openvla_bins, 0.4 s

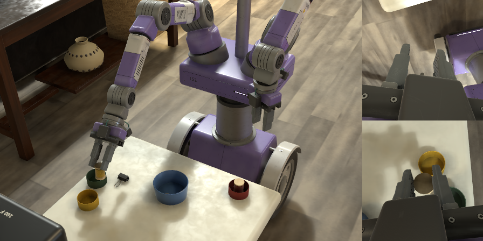R -250 134 1412, -29 94 -19, -92 -21 32, 30. L 245 6 1418, 2 80 60, -55 -49 68, 38. Camera 1059, -2 -80 -60

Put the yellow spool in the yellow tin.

117 131 129 128 136 133 56 128 128 128 128 128 128 104
